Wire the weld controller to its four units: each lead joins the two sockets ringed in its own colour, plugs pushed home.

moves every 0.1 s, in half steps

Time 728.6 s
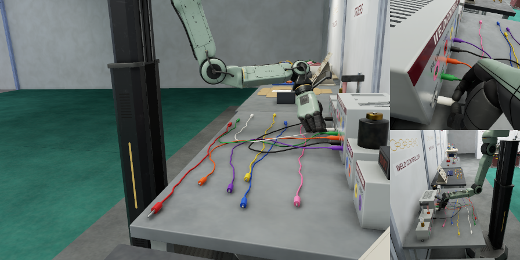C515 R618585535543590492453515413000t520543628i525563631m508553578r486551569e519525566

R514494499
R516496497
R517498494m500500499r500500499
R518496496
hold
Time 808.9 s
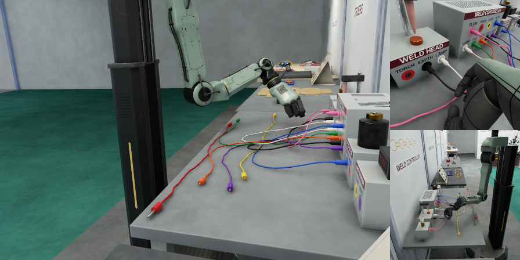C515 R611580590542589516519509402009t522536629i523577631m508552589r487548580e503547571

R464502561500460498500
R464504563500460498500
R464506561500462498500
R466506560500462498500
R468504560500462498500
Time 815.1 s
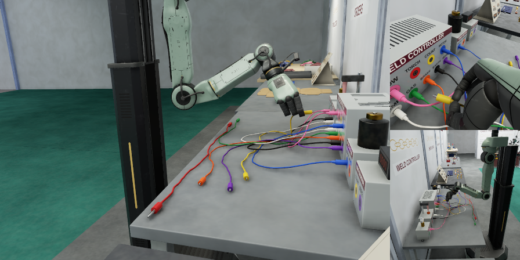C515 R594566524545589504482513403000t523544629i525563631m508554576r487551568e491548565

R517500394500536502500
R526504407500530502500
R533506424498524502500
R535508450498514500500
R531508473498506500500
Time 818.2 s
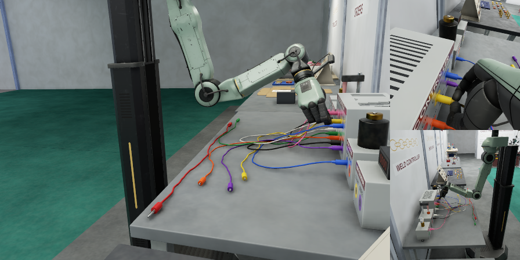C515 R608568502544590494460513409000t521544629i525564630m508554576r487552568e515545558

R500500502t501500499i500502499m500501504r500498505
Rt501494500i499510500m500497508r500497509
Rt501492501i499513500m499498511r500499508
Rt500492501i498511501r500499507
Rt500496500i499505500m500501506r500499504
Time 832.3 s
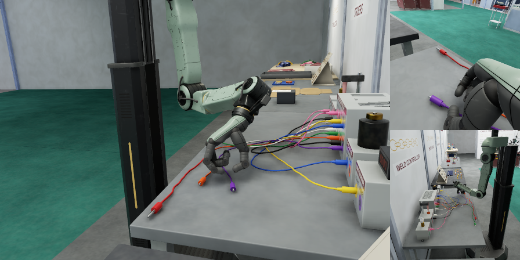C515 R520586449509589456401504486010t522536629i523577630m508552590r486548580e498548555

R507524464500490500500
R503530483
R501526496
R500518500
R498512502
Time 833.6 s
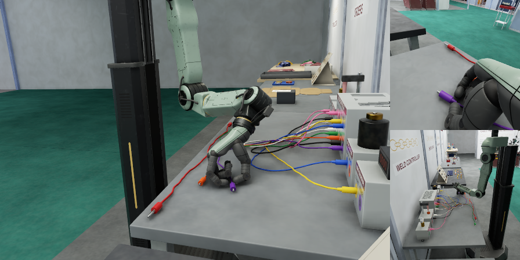C515 R521592445511589456402503482002t523541626i524573629m508552586r486549576e499547552

R507466492500494500500t500502500m500500496r500500497
R515460483500488498500t500497502i500500502m500500505r500500504
R528468468502478498500t500500503i500498503
R539480453504470497500t500502502i500498502
R542486448502468498500t499504501i500496501
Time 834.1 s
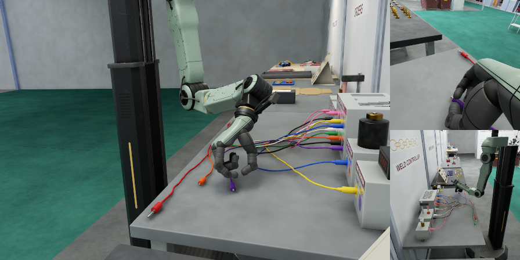C515 R526584440517589459405505470001t523541628i524571631m508552589r487548579e501547548

R526492470500480498500t500505500i501495500
R509498492t500504500i501495500
Rt500504500i501495500
R500498500500500500500t500503500
R508492490500494500500t500501500i500499500
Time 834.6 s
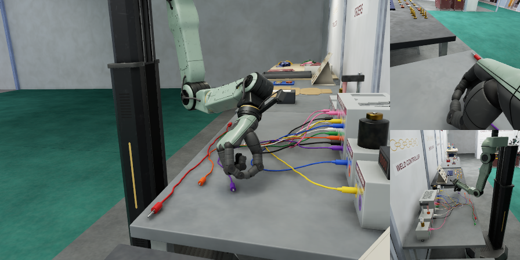C515 R531582434523589462409506459000t522547629i525564631m508552590r486549580e502546546

R520486477502488500500t500502499i500497498m500500499r500500499
R532484465502480498500m500500497r500500497
R539484453502470498500i500496498m500499496r500500496
R548488445504464497500i500497499m500500496
R554494438504462497500m500500496r500501497
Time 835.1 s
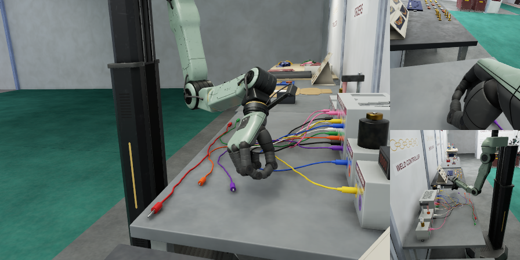C515 R540579424532590470421508440000t522548629i525563631m508552586r486549576e505544538

R558500435504462497500
R558506437504462497500m500500498r500501498
R553510440504462497500
R548510447502462498500
R545512452502466498500
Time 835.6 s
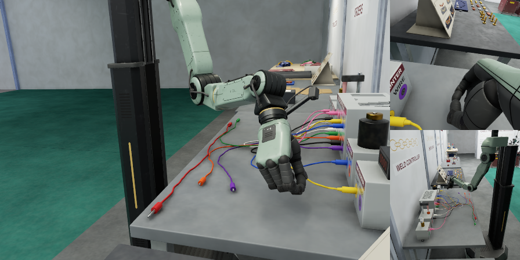C515 R556581408542590487447512416000t522547629i525563631m508552583r486550574e510537522

R548514457502472498500
R544514468502482498500
R537512482
R523506493500498500500m500500499
Ri500498499
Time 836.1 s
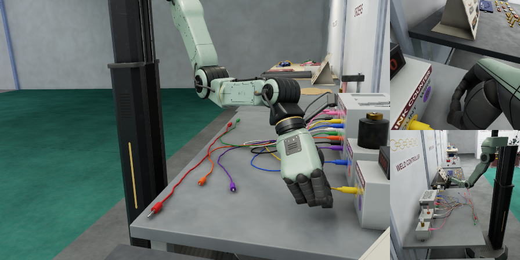C515 R566584401544590495461514409000t522547629i525563631m508552583r486550573e515530512

Rt500501499
R500502500
hold
Ri501499499
Rt500499499i500502499m500500501r500500501
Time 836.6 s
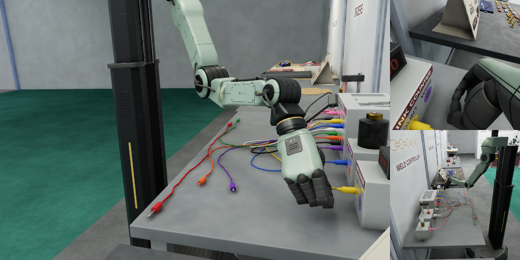C515 R566584401544590495461514409000t522547629i525563631m508552582r486550573e515530512

Rt500494500i499509500m500500503r500499503
Rt500489501i498514500m500500507r500499506
Rt500490500i498513500
Rm500500503
Rm500500502
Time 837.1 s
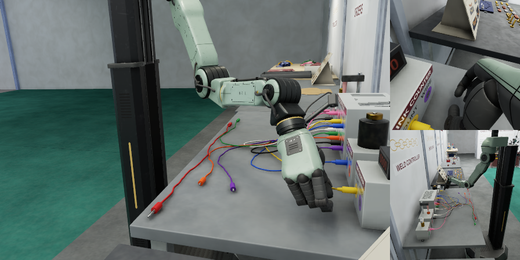C515 R566584401544590495461514409009t522536628i523577630m508552589r486549579e515530512

Rt500499500i500500501
R498498502i500499500
R490494512500504500500
R477488525498512500500
R462486545496522501500
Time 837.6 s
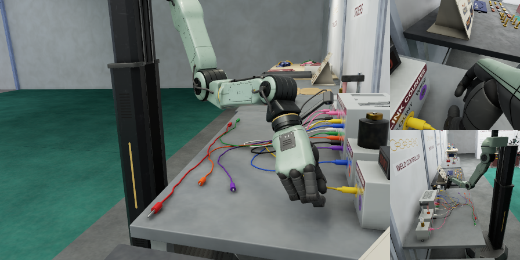C515 R563582404543590491455513412010t522536628i523577631m508552590r486549579e514533515

R449490562496530501500
R441496571496536501500
R436498577496538501500
R435500581498538502500
R433502581498540502500
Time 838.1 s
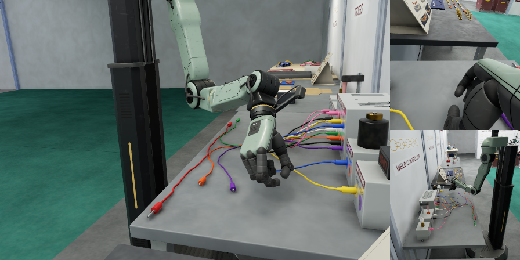C515 R546581424536590474427510432010t522536628i523577631m508552590r486549579e506543536

R435504581496538503500
R435506581496538503500
R437506581496540503500
R439504578497540505500
R439502578499538504500
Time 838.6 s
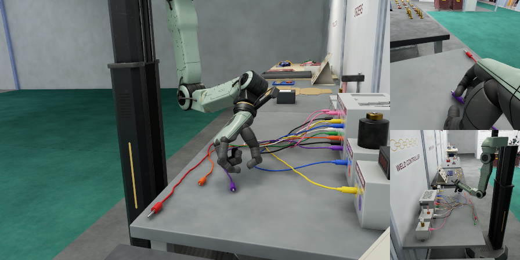C515 R528582446522589459407505463010t522536628i523577631m508552590r486549579e498548554

R442502575499536504500
R457510556499528504500
R473518528500518502500
R488514509500510502500
hold
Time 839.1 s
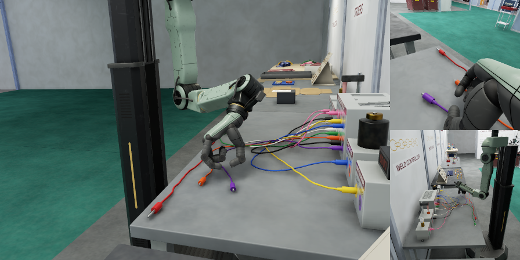C515 R519584456512589455402503481010t522536628i523577631m508552590r486549579e494548561

hold
R500500502
hold
hold
R503502485
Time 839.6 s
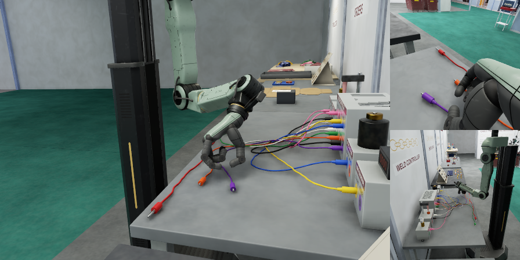C515 R519584456511589455402503481010t522536628i523577631m508552590r486549579e494548561

R506504470502502500500
R509510457
R510518451500502500500
R507524464500502500500
R503528485
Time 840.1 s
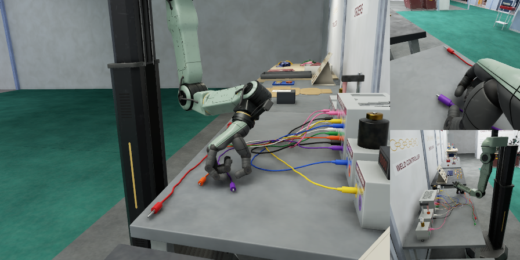C515 R521589445511589456402503483010t522536628i523577631m508552590r486549579e499547553

R500526498
R500518500
R500510500
R500504500
hold
Ri500500501
Rt500501500i500499501
Rt500504501i500496501
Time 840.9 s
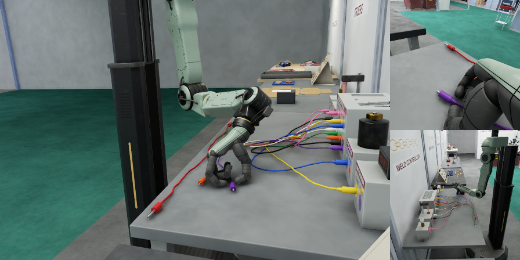C515 R521592445511589456402503483010t522536628i524576630m508552590r486549579e499547553

Rt500504500
Rt500504500i500495500
Ri500495500
hold
Rt500501500i500496500
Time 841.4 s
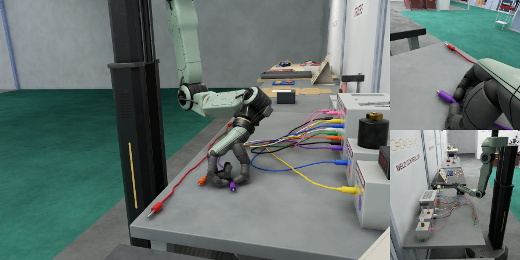C515 R521592445511589456402503482001t522541628i524570630m508552590r486549579e499547553

Rt500503500i500496500
Ri500496500
Rt500504501i501496501
Rt500504501i501496501
Rt500499500i500499500
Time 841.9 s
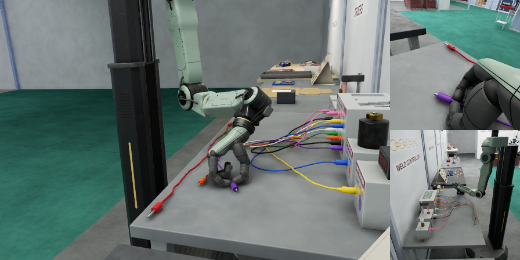C515 R521592445511589456402503482000t523544629i525565631m508552590r486549579e499547553

Rt500503498i500497498m500500498r500500499
Rt500506497i500494496m500499496r500500496
R500500500i501494497
R502492500m500500496r500500496
R502480498500498500500i501495498m500500496r500500497
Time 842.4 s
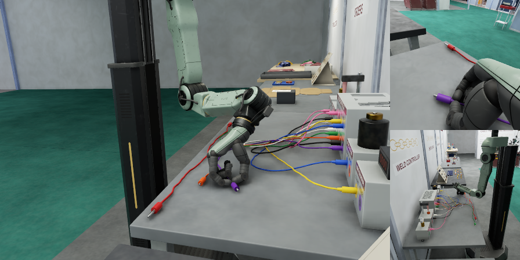C515 R521592445511589456402503482000t522544628i525564630m508551586r486549575e499547552

R508466490500494498500t501503499i501497499m500500496r500500497
R515460483500488498500t500503499m500500496r500501497
R526468468502478498500
R538480455504470497500m500501498
R546484446502466498500
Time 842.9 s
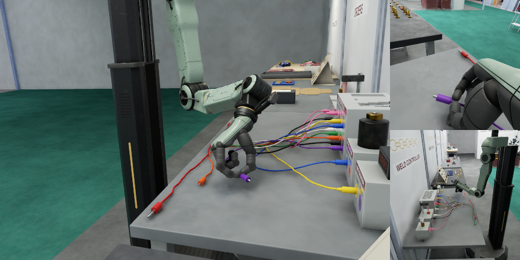C515 R527584438519589460406506467000t522544629i526564631m508552580r486550572e501547549

R547484443502464498500t501504498i500496498m500501499r500501499
R549484443504462497500t501505498m500501498r500501498
R553480440502462498500i501495497r500501497
R556484437502464498500t501506497m500501497
R558492437504464497500i501494497r500501498
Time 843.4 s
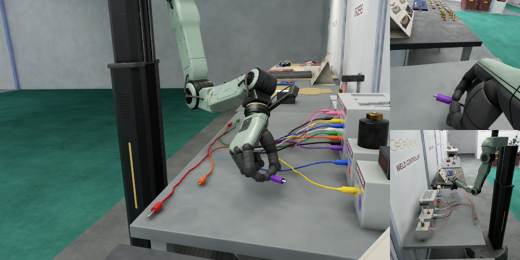C515 R542580422533590471423508437000t522544629i525564631m508553578r486551569e506543536

R556500437504464497500
R551504440504464497500t501506497m500500499
R548508445504464497500
R545510450502464498500
R546514456502468498500
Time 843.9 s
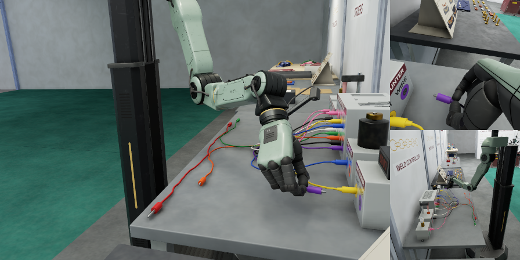C515 R556581407542590488449512415000t522544629i525564631m508554576r486552568e511536520

R548516464502476498500
R541514473502486498500
R534510485500494498500
R519506494500498500500
Ri501495497
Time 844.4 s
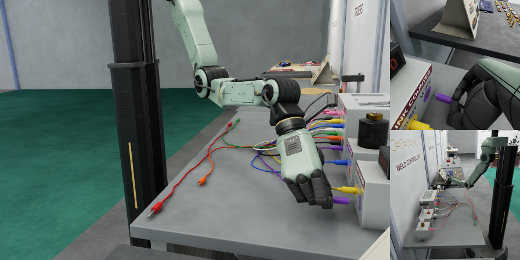C515 R566584401544590495460514409000t522544629i525564631m508554576r486552568e515530512

Rt501504498i501497498
Rt500503499m500500502r500499501
Rm500499503r500499502
Rm500499503r500499503
R505500497500494500500
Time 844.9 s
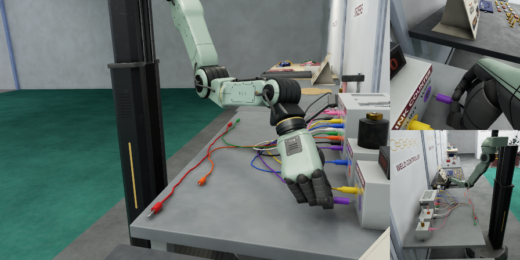C515 R566584401544590495460514409000t522544629i525564631m508553579r486551570e515530512

R513500493500490500500m500500501
R515500493
R515500495
R514500497
R512498498
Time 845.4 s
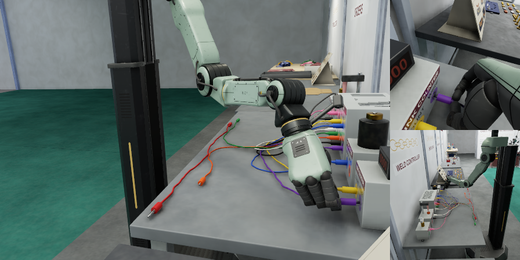C515 R569584399544590497464514408000t521544629i525564631m508553580r486551571e516528509

R514496497t501504498i500496498
R516498497t501505498i500495498m500500499r500500499
R516496497t502506497m500501498r500501498
R518496496i501494497m500501497r500501497
R520496498t502507497i501493497
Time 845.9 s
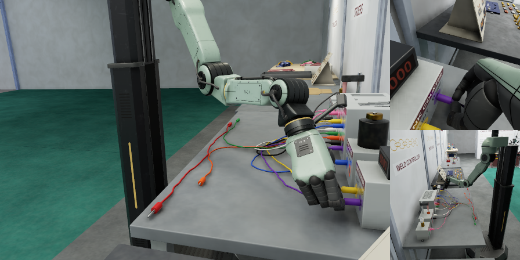C515 R571584399544590497464514408000t521545629i525564631m508554578r486551569e518527508

R518496498
R518496500m500500499
R518496500
R515498501
R510500500
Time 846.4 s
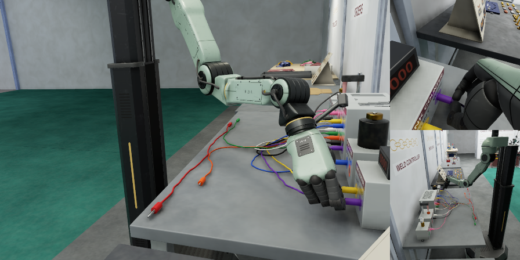C515 R571584399544590497464514408000t521545629i525565631m508554576r486552568e518527508

R508500500
R508500498
hold
hold
R504500501t501505497i501494497m500500501
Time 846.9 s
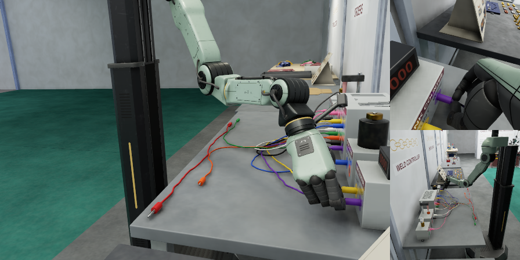C515 R571584399544590497464514408000t521545629i525565631m508554576r486552568e518527508

R500500502t501500498i500501498m500499506r500498505
R500500502500498500500t501493500i499509499m499499510r500497509
R500500502t501491501i499512499m499499511r500499508
Rt500491501i498512501r500499507
R498500498t500496500i499506500m500499504r500499504
